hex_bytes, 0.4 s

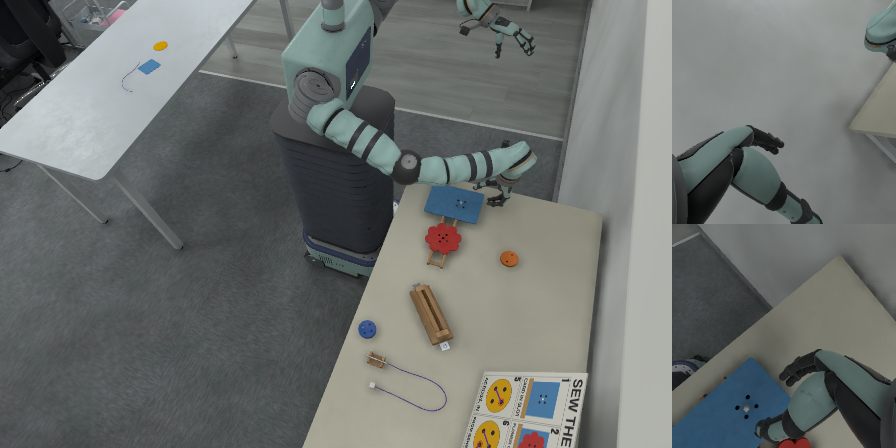R 323 1058 751, -64 72 27, 66 70 -27, 54, tips 13 5 104, 18 71 105, 4 73 105. L 441 849 1115, 34 91 -25, -73 42 53, 81, tips 13 10 103, 18 -89 104, 3 -90 105. Base. Camera 1149, -10 84 54, 99 12 0

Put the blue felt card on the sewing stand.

7F683182182D8058217CF80080F7FF8057EF7FF8017EA8007FE8037FD800800800000800800800800800800800800800800800800
